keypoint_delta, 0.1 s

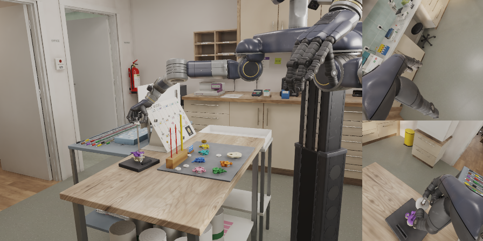R -239 345 1432, -7 93 -35, -98 0 20, 14, tips 18 26 106, 17 65 108, 6 45 67, -10 41 58, -22 41 53. L 259 67 577, 0 100 0, 92 0 40, 96, tips 15 12 123, 21 -106 124, 4 -106 125, -13 -107 122, -28 -104 102. Base. Camera 565, -1 23 97, 100 4 0

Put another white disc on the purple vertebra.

R500551500495499501504499499t499501499i500496498m500500500r500500500l500500499 L500500500 B500500500
